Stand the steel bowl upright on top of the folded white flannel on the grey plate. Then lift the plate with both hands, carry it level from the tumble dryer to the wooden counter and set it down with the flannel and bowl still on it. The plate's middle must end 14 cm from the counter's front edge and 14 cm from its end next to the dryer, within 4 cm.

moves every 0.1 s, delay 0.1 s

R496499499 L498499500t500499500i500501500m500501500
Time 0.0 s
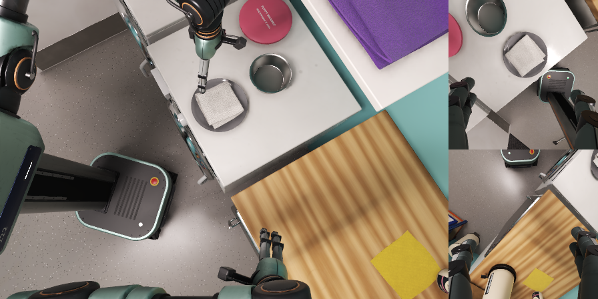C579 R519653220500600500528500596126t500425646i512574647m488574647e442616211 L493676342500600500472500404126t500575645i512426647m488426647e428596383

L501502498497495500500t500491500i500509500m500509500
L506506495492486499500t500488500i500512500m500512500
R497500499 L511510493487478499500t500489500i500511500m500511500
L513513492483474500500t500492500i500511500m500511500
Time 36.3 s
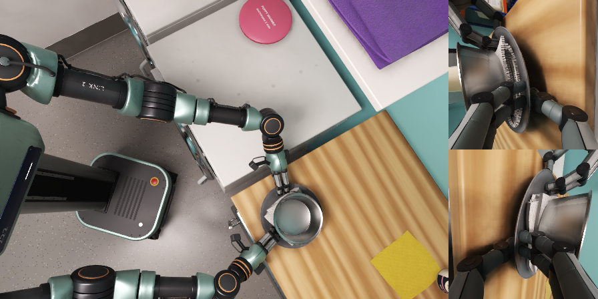C579 R538736230564556553543417536000t500485646i512501645m488499645e425679204 L546736263522556420483583553000t500513646i512497646m488499646e457680316

Rt500486500i500521502m500524502 Lt500515500i500476501m500480501
Rt500477500i500534502m500530502 Lt500522500i500469500m500467501
Rt500475501i500532501m500533501 Lt500527500i500472500m500469501
Rt500476500i500521500m500525500 Lt500525500i500482500m500474500
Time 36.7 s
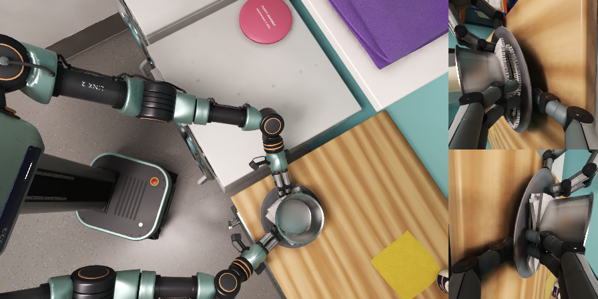C579 R539736230564556553543417537020t500479645i512517647m488516647e425679204 L546736262522556420484583553021t500521645i512480647m488484646e457680316

R496504499t500476500i500509499m500516499 Lt500525500i500492500m500482499
Rt500476501m500505500 Lt500524501m500494500
Rt500476501m500499500 Lt500524501m500501500
Rt500475501 L497508503t500525501m500504501
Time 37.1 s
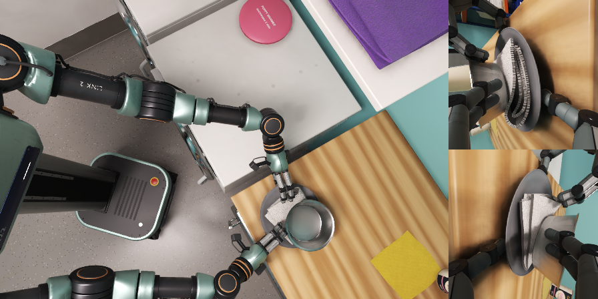C579 R539734230565555553542417536051t500470643i512537646m488539646e425678204 L547734262523555420484583553052t500530643i512463647m488458646e457679316

R495508498500500502500t500474501 Lt500526501
Rt500473501 L497509505t500527501m500502500
R493510496t500473501 L496509506t500528501
R492511495t500473501 L495510508t500528501
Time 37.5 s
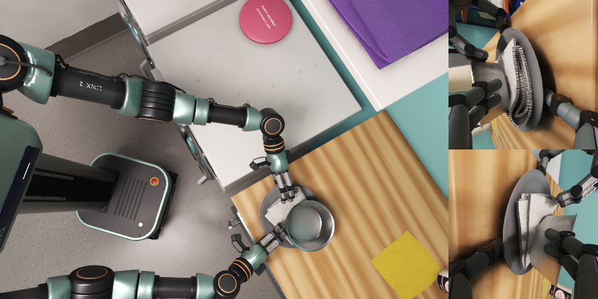C579 R539733230565555553542417536053t500467643i512537646m488537647e425678204 L547733262523555420484584553053t500532643i512463647m488462647e458679315

R490511494t500472500 L494511510t500529500
R489511494t500472500 L494511512t500529500
R488511493t500472500 L493510512t500530500
R487511492t500471500 L492510513t500530499
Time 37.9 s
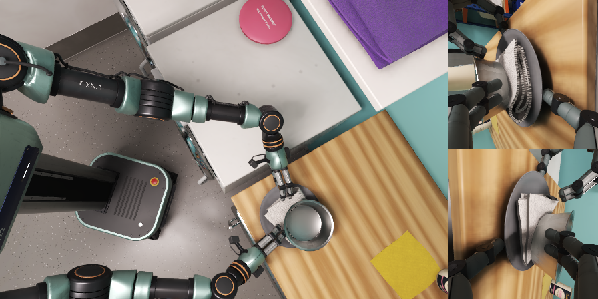C579 R537733229565555553542416536055t500465644i512537646m488537647e423681204 L546733264523555420485584553054t500534644i512463647m488463646e456680317

R485509490 L491509516
R482507488 L490507520t500529499
R480503486t500474499 L489502522
R478494484t500476498 L488493525t500526499
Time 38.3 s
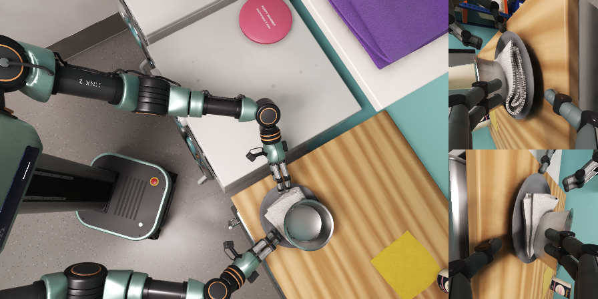C579 R533732225565555553542417536059t500461646i512537646m488537647e417687204 L544732269523555420485583553059t500539645i512463647m488463646e453684322

R477484483t500479498 L488483526t500522498
R479471484t500497499 L489472525t500507499
R481462486t500517501 L489463521t500483501
R482465487t500521501 L490465517t500478501
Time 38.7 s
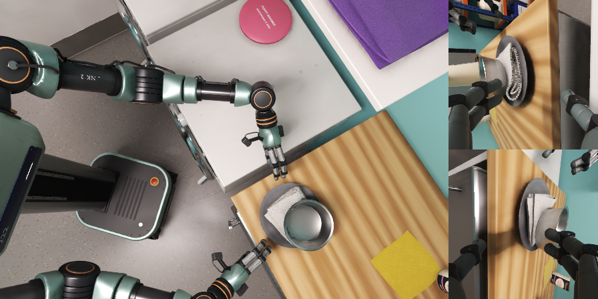C579 R525727219564557552543417536081t500439645i512537646m488537647e408694203 L540727279522556420483583554081t500562644i512463647m488463646e447688332

R486470490t500516500 L493469513t500482501
R492478493t500508500 L495478509
R496486496 L497486504t500496500
L499493501
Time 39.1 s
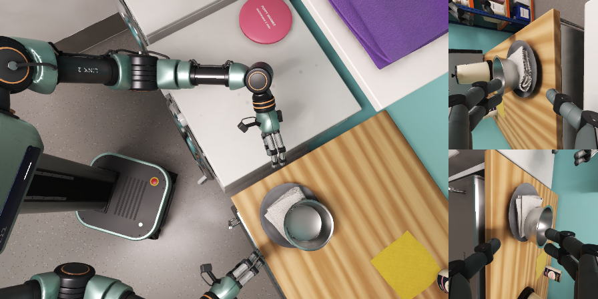C579 R519712214564556552543417536059t500461645i512537646m488537647e406696202 L537712286522556420483583554059t500540646i512463647m488463646e445687340

hold
hold
R498499499
hold
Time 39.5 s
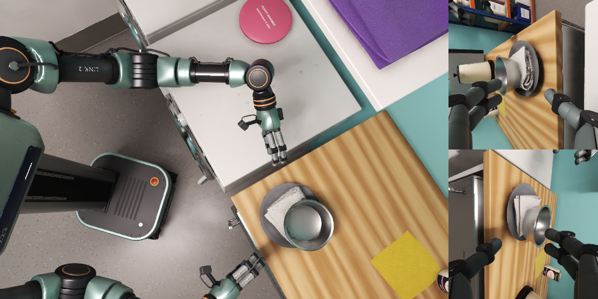C579 R518710214564556553543417536058t500462646i512537646m488537647e406696202 L537710287522556420483583554058t500538646i512463647m488463646e445686340

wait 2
R498500499
hold
L498498499
hold
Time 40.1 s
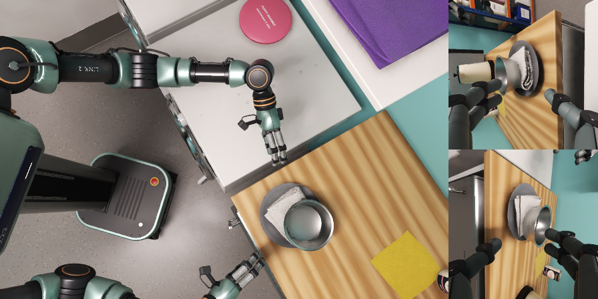C579 R518711213564556553543417536058t500462646i512537646m488537647e405696202 L537711287522556420483583554058t500538646i512463647m488463646e445686340

L499499498t500497500i500503500m500503500
L500499491502496501500t500495500i500505500m500505500
L501497483505492503500t500495500
L502496475507489504500t500495500i500505500m500505500
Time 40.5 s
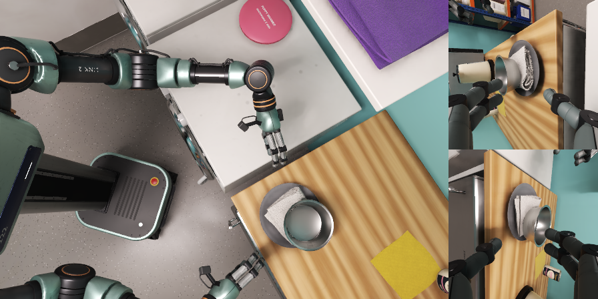C579 R518711213564556553543417536058t500462646i512537646m488537647e405696202 L537710286522557421483582554056t500537646i512464647m488464646e445687339

L504495469509487504500t500495500i500505500m500505500
L505496467510486504500t500495500i500505500m500505500
L505496467510485504500t500495500i500505500m500505500
L505498467510485504500t500495500i500505500m500505500
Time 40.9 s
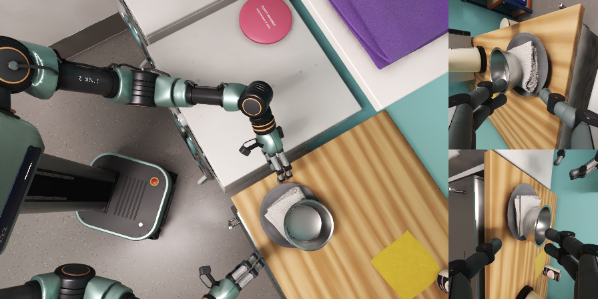C579 R518711213564556553543417536058t500462646i512537646m488537647e405696202 L539710275532567432468575559044t500531646i512470647m488470647e445690327

L507500467509486504500t500495500i500505500m500505500
L510509467508488504500t500495500i500505500m500505500
L514518469506491503500t500495500i500505500m500505500
L515525473504494502500t500495500i500505500m500505500
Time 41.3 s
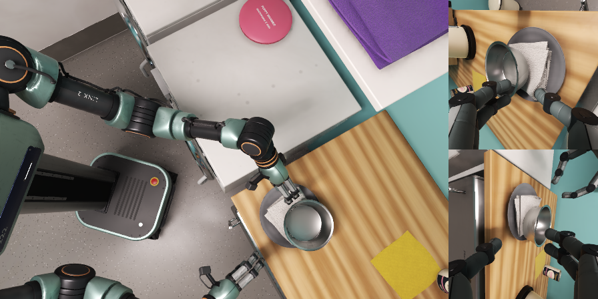C579 R518711213564556553543417536058t500462646i512537646m488537647e405696202 L543711259540578452449563559031t500524646i512476647m488476646e446689307

L513527480502496501500t500495500i500505500m500505500
L510524487t500495500i500505500m500505500
L507519492t500495500i500505500m500505500
L502509497500500500500t500495500i500505500m500505500
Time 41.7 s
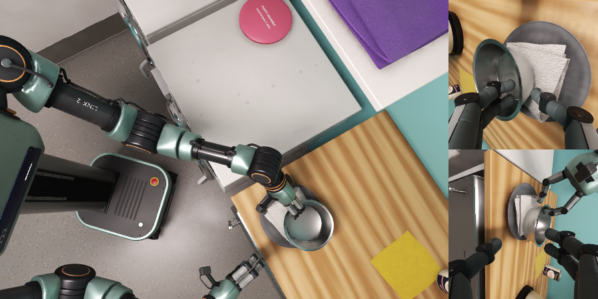C579 R518711213564556553543417536058t500462646i512537646m488537647e405696202 L549722250541581458444559558021t500519646i512481647m488481646e450684298

L499502500t500495500i500505500m500505500
L499499500t500495500i500505500m500505500
Lt500495500i500505500m500505500
Lt500495500i500505500m500505500
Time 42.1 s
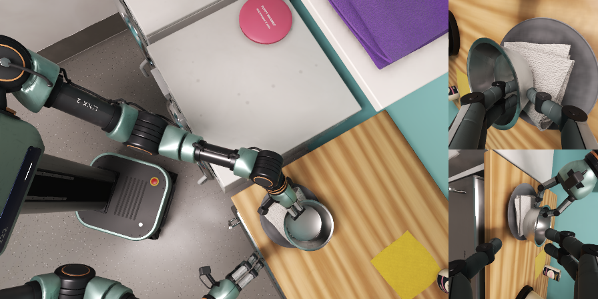C579 R518711213564556553543417536058t500462646i512537646m488537647e405696202 L551726248541581458444559558009t500513646i512487647m488487647e451683297

Lt500499500i500505500m500505500
Lt500497499i500502499m500502499
Lt500489494i500508496m500508496
Lt500480490i500513494m500513494
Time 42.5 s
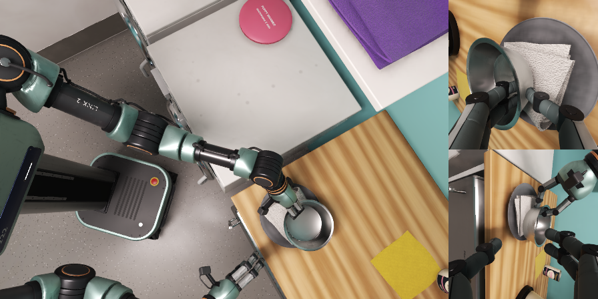C579 R518711213564556553543417536058t500462646i512537646m488537647e405696202 L551726248541581458444559558003t500511646i512491647m488491647e451683297

Lt500478488i500515492m500515492
Li500515493m500515493
Lt500481490m500516493
hold
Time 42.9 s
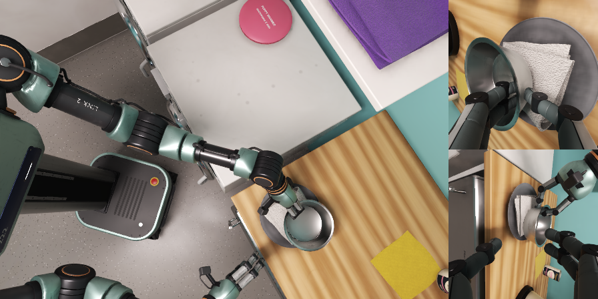C579 R518711213564556553543417536058t500462646i512537646m488537647e405696202 L551726248540581458443559558000t500508645i512492646m488491646e451683297

hold
hold
L499497501
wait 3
L498491501497500497500
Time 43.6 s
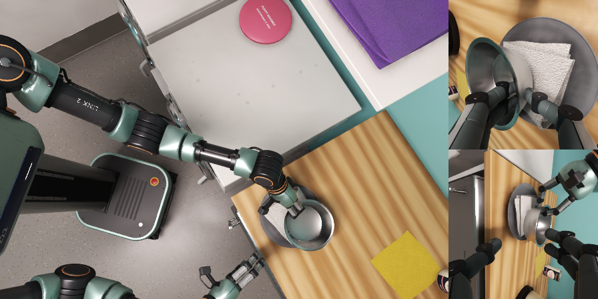C579 R518711213564556553543417536058t500462646i512537646m488537647e405696202 L551725248540581458443559558000t500508645i512492646m488491646e451683297

L496484503495500494500
L490486508495500494500
L483492512496500496500
L481500512
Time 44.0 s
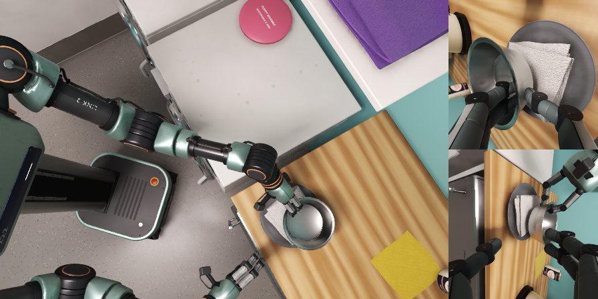C579 R518711213564556553543417536058t500462646i512537646m488537647e405696202 L549721250545576454447565555000t500508645i512492646m488491647e447688300

L483507511499500499500
L489512506
L495513502m500517491
L499507500
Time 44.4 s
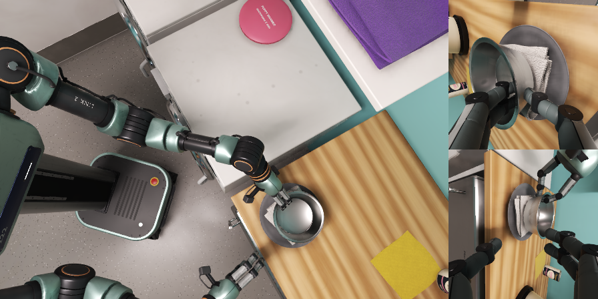C579 R518711213564556553543417536058t500462646i512537646m488537647e405696202 L543725254547575452448567554000t500508645i512492646m488491647e440694304

L499502500
hold
hold
hold
L499499500t500486493i500512495m500513494
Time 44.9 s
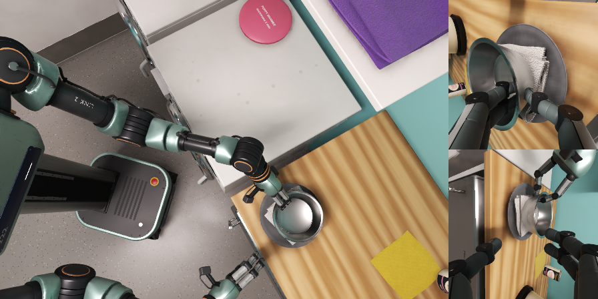C579 R518711213564556553543417536058t500462646i512537646m488537647e405696202 L543726254547574452448567554000t500508645i512492646m488491646e440694304

L499500500t500495498i500504498m500504498
Lt500501500i500499500m500499500
Lt500502500i500498500m500498500
Lt500503500i500497500m500498500
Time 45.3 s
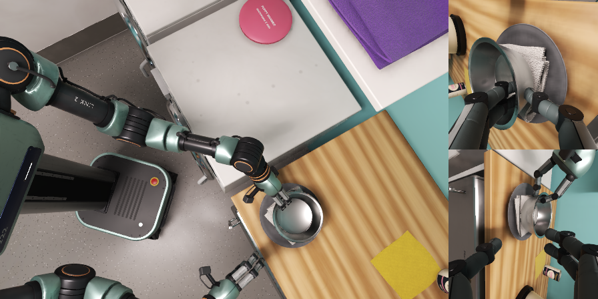C579 R518711213564556553543417536058t500462646i512537646m488537647e405696202 L543726254547574452448567554002t500509645i512490647m488489647e440694304

L498498501t500504500i500496500m500497500
L496492503t500513500i500488499m500488499
L493484506t500520500i500481499m500481499
L490476510t500525500i500477500m500477500
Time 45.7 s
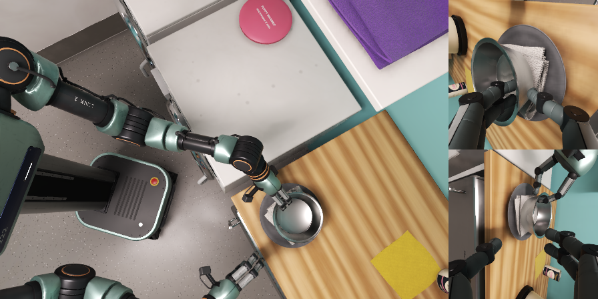C579 R518711213564556553543417536058t500462646i512537646m488537647e405696202 L542724255547574452448567554018t500517645i512483646m488482647e439694304

L486472514
L482469518t500510500
L479467521
L479468521i500498500
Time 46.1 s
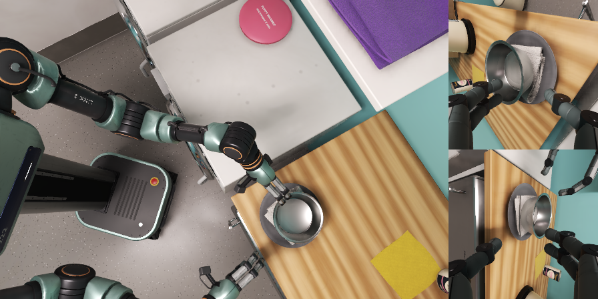C579 R518711213564556553543417536058t500462646i512537646m488537647e405696202 L536712262547574452449567553058t500538645i512464647m488463647e437696309

L480471518
L483475515
L488481512
L493489506
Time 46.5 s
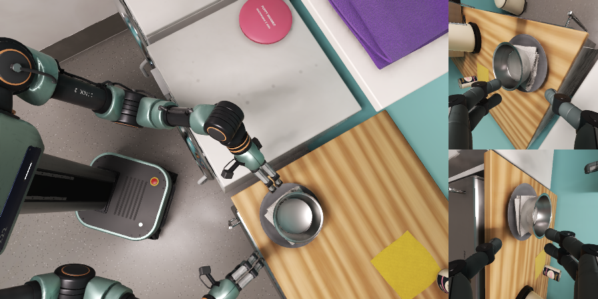C579 R518711213564556553543417536058t500462646i512537646m488537647e405696201 L528700270547574452449567554059t500539645i512462647m488462647e435698317

L497496502
hold
hold
hold
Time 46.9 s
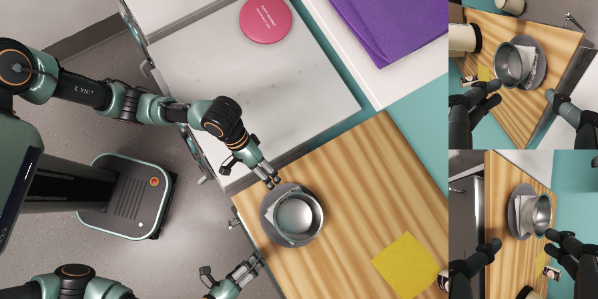C579 R518711213564556553543417536058t500462646i512537646m488537647e406696201 L527699271547574452448567554059t500539645i512462647m488462647e436697320

hold
hold
hold
hold
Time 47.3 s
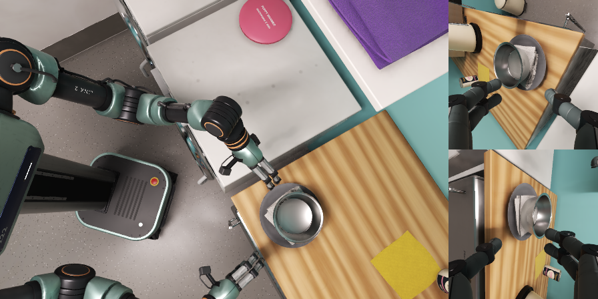C579 R518711213564556553543417536058t500462646i512537646m488537647e405696202 L527699271547574452448567554059t500539645i512462647m488462647e436697320

hold
hold
hold
hold
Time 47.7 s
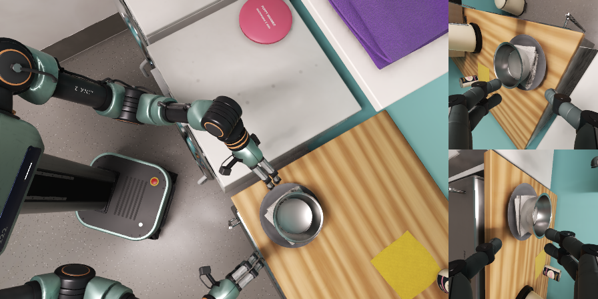C579 R518711213564556553543417536058t500462646i512537646m488537647e405696202 L527699271547574452448567554059t500539645i512462647m488462647e436697320

done
